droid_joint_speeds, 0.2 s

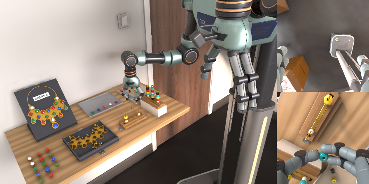R joints -4 8 104 8 -101 36, 397 -274 101, 0 0 -100, 83 -56 0, 6, tips 0 -14 129, 12 4 129, -12 13 131. L joints 16 99 129 -73 97 -52, 349 385 495, 0 0 -100, 0 -100 0, 126, tips 0 75 145, 12 -74 147, -12 -74 147. Torso joints 896. Base. Camera 630 745 739, -22 -84 -49, -95 29 -8

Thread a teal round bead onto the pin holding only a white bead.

[-0.13, -0.45, 0.07, -0.44, 0.08, 0.15, 1.00, 0.000, 0.000, 0.000, 0.000, 0.000, 0.000, 0.000, 0.000, 0.000, -0.05, 0.08, -0.01, 0.03, -0.08, -0.02, 0.00, 0.000, 0.000, 0.000, 0.000, 0.000, 0.000, 0.000, 0.000, 0.000, 0.000, 0.000, 0.000, 0.00]
